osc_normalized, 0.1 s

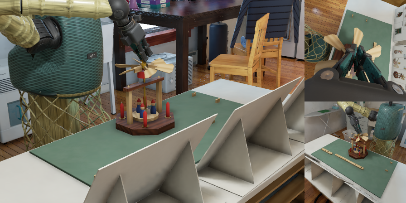R 651 -127 299, 5 57 -82, 100 -9 0, 5. Base. Camera 1743 -1377 702, -61 72 -34, 77 64 -2

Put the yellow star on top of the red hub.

[0.000, -0.001, -0.017, 0.000, 0.000, 0.000, 1.00, 0.000, 0.000, 0.000]
